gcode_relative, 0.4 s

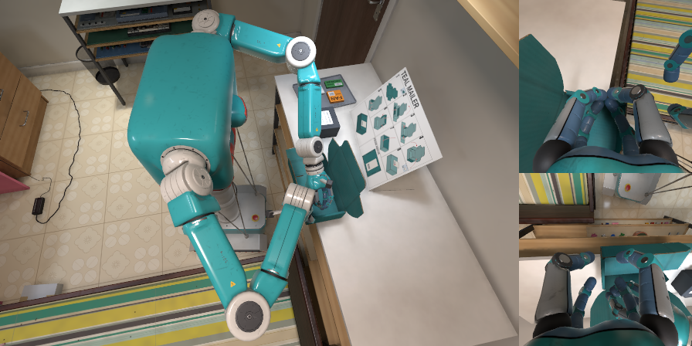R 337 -263 171, 11 13 -98, 55 82 17, 45, tips 0 -29 123, 29 0 123, 0 29 123, -29 0 123. L 430 -224 147, 27 -69 -67, -48 -70 53, 12, tips 0 12 120, 6 0 121, 0 -13 120, -8 0 120. Base. Camera 219 -542 1014, -1 46 -89, 100 0 -1

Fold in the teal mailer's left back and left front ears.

T1 G91 G1 X-0.4 Y0.0 Z0.2 A0.0 B0.0 C0.0 S45.1
T2 G91 G1 X-0.4 Y0.0 Z0.2 A0.0 B0.0 C0.0 S0.0
T2 M100 (thumb) 0.0 -25.8 -18.9
T2 M100 (index) -33.3 0.0 -33.8
T2 M100 (middle) 0.0 34.0 -28.8
T2 M100 (ring) 33.0 0.0 -32.1
M100 (base) -0.9 0.0 0.0
